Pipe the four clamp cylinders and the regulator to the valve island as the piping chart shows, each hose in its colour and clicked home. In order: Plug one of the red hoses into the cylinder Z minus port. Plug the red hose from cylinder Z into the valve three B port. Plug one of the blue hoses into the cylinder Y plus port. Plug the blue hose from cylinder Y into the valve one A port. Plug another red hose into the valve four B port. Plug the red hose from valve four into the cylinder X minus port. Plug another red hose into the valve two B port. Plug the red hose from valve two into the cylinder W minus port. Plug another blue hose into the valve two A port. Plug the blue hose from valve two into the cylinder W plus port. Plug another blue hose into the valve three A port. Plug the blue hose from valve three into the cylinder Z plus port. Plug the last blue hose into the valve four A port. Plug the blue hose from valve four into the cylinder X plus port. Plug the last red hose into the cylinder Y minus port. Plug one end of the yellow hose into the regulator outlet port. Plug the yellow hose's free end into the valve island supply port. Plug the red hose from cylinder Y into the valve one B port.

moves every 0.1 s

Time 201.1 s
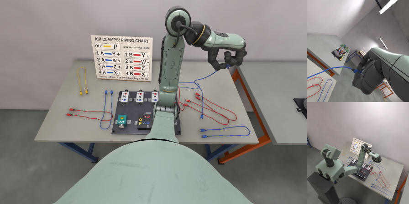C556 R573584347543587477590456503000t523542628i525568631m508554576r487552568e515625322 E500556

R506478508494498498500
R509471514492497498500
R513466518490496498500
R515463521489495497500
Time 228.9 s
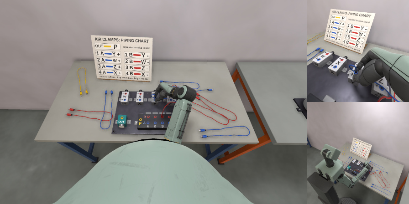C556 R508673377452587498492498600000t520542648i524568650m508554575r487552567e514657274 E500556

hold
hold
R499502500t502518494i502482493m500499502r500500501
R499500500t501510497i500491496m500499506r500498506
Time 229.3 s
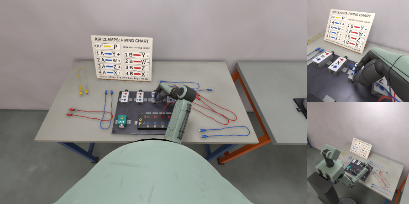C556 R508673377452587498492497600000t520542648i524568650m508554575r487552567e514657274 E500556

Rt500500499i499501499m500499508r500497511
R500499500t500497500i498505500m500497510r500498509
R500499500t500496500i498505500m500499509r500499507
R499498500t500497501i498504500
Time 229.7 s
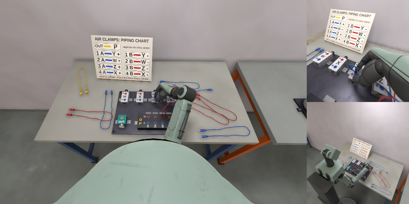C556 R508673377452587498492498600003t519540648i522573650m508551587r487549578e514657273 E500556

R499498500i498501500m500501502
R500498500t500500501i499500500m500501501
Rt500501500i500499500
hold
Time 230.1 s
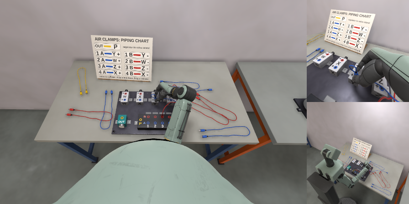C556 R508672377452587498492498600006t519538649i521574650m508552589r487549579e514657274 E500556

hold
R499500500t500505500i500496500
Rt500505500i500495500
Rt500505500i501495500
Rt501506498i501494498
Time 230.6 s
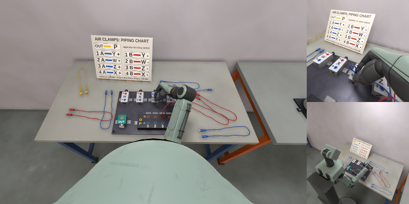C556 R508672377452587498492498600001t519541649i521571651m508553590r487549579e514657274 E500556

Rt502519493i503482493m500500497r500500498
Rt504531487i506470486m500499496r500500496
Rt504534485i506467484
Rm500500496r500500496
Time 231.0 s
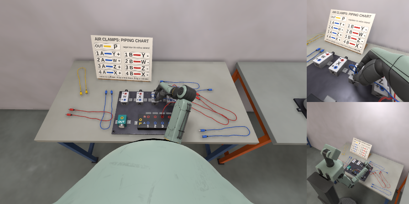C556 R508672377452587498492498600000t519544648i521570650m508552586r487549576e514657273 E500556

Rm500500496r500500497
Ri506467484m500500496r500500497
Rm500500496r500501497
R500500500
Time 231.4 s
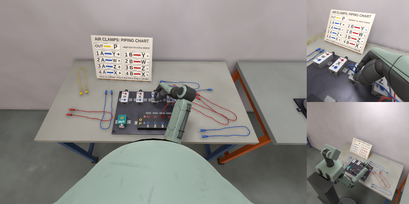C556 R508672377452587498492498600000t519544648i521570650m508552581r487549572e514657274 E500556

R500502500t505533485m500500496r500501497
R501504500
R501507500m500501497r500501497
R500509500
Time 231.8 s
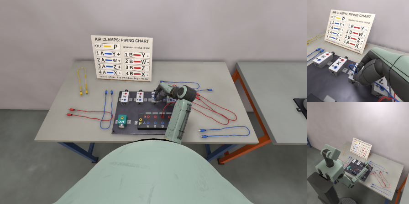C556 R508673377451587499492497600000t520544648i521570650m508553578r487550569e514657274 E500556

R500510500
R500511499
R500511499
R499511500
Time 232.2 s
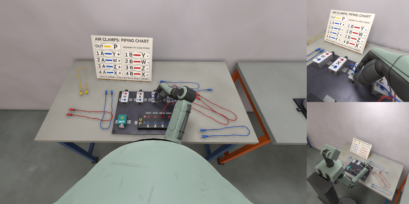C556 R508673378451587499492496600000t520544648i521570650m508553577r487551568e514658274 E500556

hold
hold
hold
R499503500m500501499r499501500
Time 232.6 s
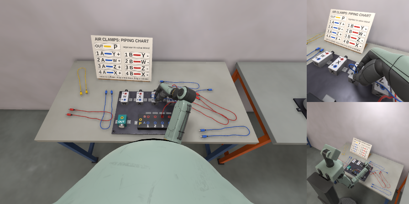C556 R508674377451587499492497600000t520544648i521570650m508553577r487551568e514658273 E500556

R500499500t502523491i504476490m500500502r500500502
R500498500t500505498i501494497m500497505r500499506
Rt500492500i499506500m500499511r501496509
R501497500t500490500i499508500m500500509r500497508
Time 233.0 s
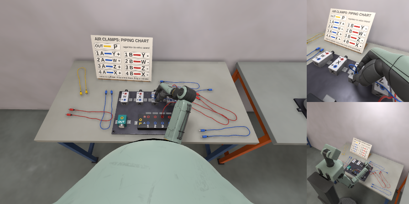C556 R508674377452587498492498600000t519542648i521571650m508551582r487549573e514657273 E500556

R502494500t500490501i499508501m500501506r500499506
R505489500t500495501m500500503
R508484501t500499500i500501500m500500502r500501502
R510476501t500501500
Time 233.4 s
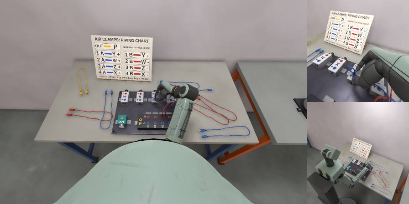C556 R510669377452587498492497600013t519533649i520579650m508552589r487548579e516657275 E500556

R512469501
R512468501
R510470501
R507478501
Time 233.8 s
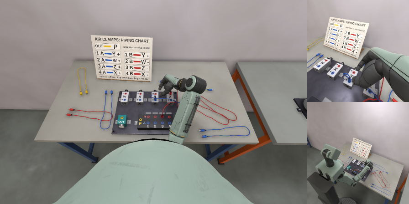C556 R515655377452588499492497600012t519534649i521578650m508553589r487549580e520654282 E500556

R505486500
R502493500
hold
hold
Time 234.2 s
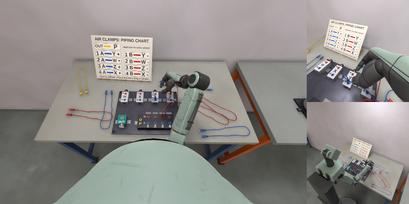C556 R516651377452588498492497600012t519534649i521578650m508553589r487549580e521652284 E500556

R500501500
hold
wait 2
R500498500
R500492500e500493499
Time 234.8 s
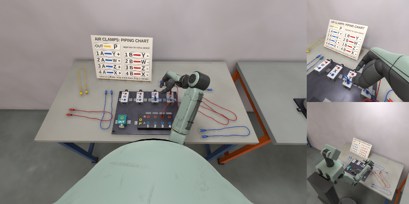C556 R516651377452587498492498600012t519534649i521578650m508553589r487549580e521653284 E500556

R500484500e500484499
R500478500e500479500
R500474500e501478502
R500476500e501479501
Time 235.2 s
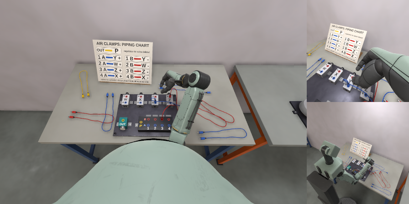C556 R516650378452587498492497600012t519534649i521578650m508553589r487549580e522653285 E500556

R500480500e500480499
R500480500e500480499
R500480500e500480499
R500480500e500480500
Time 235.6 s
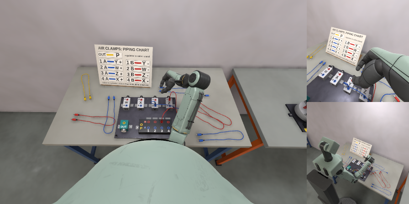C556 R516650377452587498492498600012t519534649i521578650m508553589r487549580e522653285 E500556

R500482500e499481498
R500488500e499484497
hold
hold
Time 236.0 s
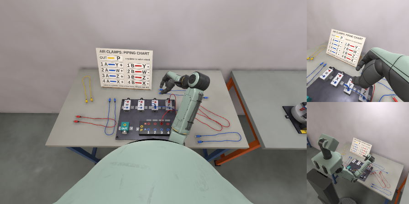C556 R516652378452587498492498600012t519534649i521578650m508553589r487549580e521652284 E500556

hold
hold
hold
R504502501500501498500t500501500
R510505502501501496500t501506499i501495499m500500499r500500499
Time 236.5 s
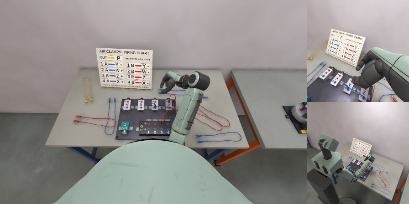C556 R517652378452588498492498600012t519534649i521578650m508553589r487549580e521652284 E500556

R517508504501502494500t500501500i500499500m499500501r500499500
R524511506501504492500t500505499i500495499m499500500r500500499
R532514508501504489500t500498501i500501501m500500501r500500501
R539518509501505486500t500498500i500501500
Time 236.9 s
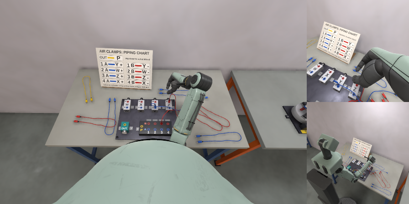C556 R528657380464593502497497600006t520538648i521574650m508553589r487548579e523652284 E500556

R544520511501505485500
R546521511501505486500t500499500
R547520512500505487500
R548519512500505487500
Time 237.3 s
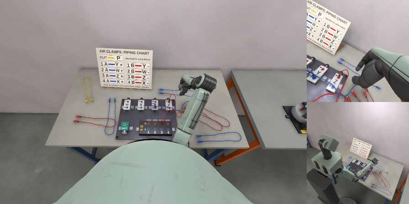C556 R547666385481598504503496600010t519535649i521576650m508553590r487548580e526651286 E500556

R549516512500505488500
R550513512500504488500
R551510513500504487500
R550508513500505487500
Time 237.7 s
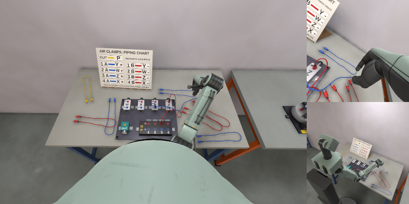C556 R570673390499600503508497600010t520536649i521576650m508553590r487548580e532647290 E500556

R548508512500505487500
R544509512500505488500
R537511511500504489500
R531513509500503491500
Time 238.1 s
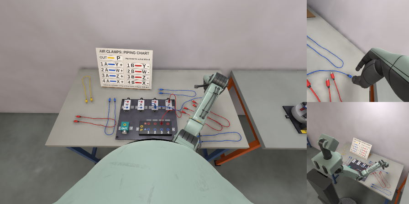C556 R591677396516599502515496599010t520536649i521576650m508553590r487548580e537642295 E500556

R524517506500503493500
R518520505501502494500
R513522503500501495500
R510521503500501496500
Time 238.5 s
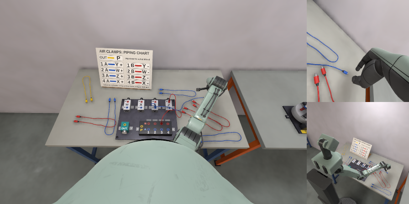C556 R602686398526597500518496598010t520536649i521576650m508553590r487548580e539640297 E500556

R508517503501501497500
R506514502501501498500
R504509501
R502505501500500499500
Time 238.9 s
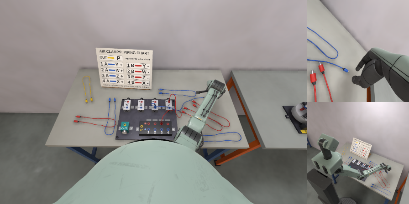C556 R605693399529596500519495598010t520536649i521576650m508553590r487548580e539640297 E500556

R501503501500500499500
hold
hold
hold
hold
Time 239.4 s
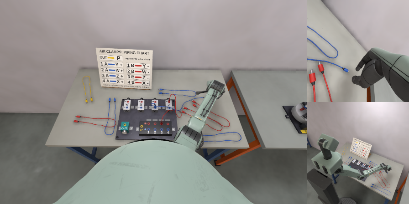C556 R606694399530595500519494598010t520536649i521576650m508553590r487548580e539639298 E500556

R500497500
R501495501500499500500
R501491503500498500500
R502488504499497500500
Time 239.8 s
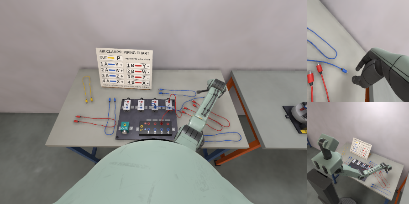C556 R606691400530595500517495598010t520536649i521576650m508553590r487548580e540639298 E500556

R502484506499496500500
R502481507499495500500
R503478508499494499500
R503477508499494499500
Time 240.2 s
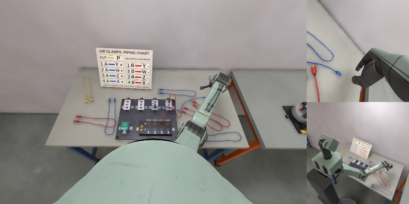C556 R607682403531595501509496600010t520536649i521576650m508553590r487548580e543635301 E500556

R503478507499495500500
R503480507499495500500
R503483506500495500500
R502486504500496500500
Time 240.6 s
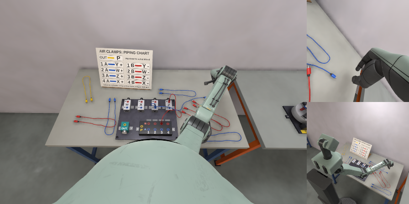C556 R608674406531595503501497600010t520536649i521576650m508553590r487548580e546631305 E500556

R501490503
R501494502500499500500
hold
R500499500
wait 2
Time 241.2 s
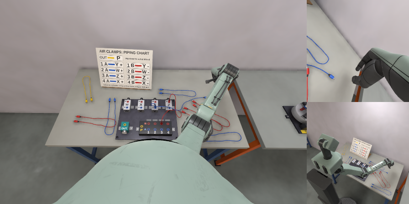C556 R609671407531595503499497600010t520536649i521576650m508553590r487548580e547629306 E500556

hold
R500502500
R500508500e500508501
R500517500e500517501
R500523500e500521500
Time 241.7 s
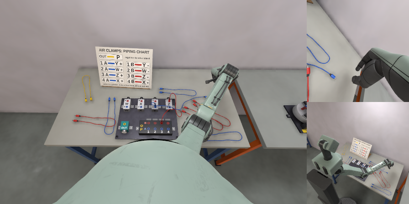C556 R609672407531595503499497600010t520536649i521576650m508553590r487548580e547629306 E500556

R500524500e500520500
R500521500e500519500
R500519500e500519500
R500517500e500519501
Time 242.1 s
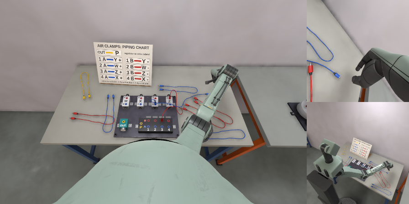C556 R609673407531595503499497600010t520536649i521576650m508553590r487548580e547629306 E500556

R500511500e501517501
R500503500
hold
hold
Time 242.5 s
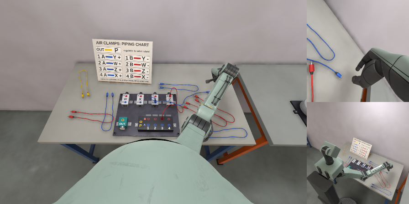C556 R609671407531595503499497600010t520536649i521576650m508553590r487548580e547629306 E500556

hold
hold
R500503500
R500505500
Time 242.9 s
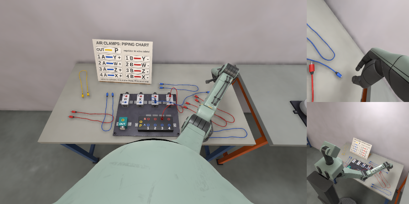C556 R609672407531595503499497600010t520536649i521576650m508553590r487548580e547629306 E500556

R500506500
R500506500499500500500
R500507500
R500506501
